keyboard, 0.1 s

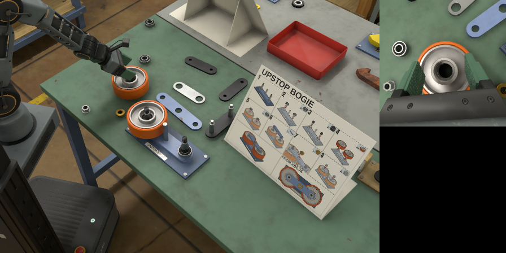R -230 1125 1195, 68 71 19, 27 0 -96, 71. Base. Camera 1229, 0 78 63, 100 0 0

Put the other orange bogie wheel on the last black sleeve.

-
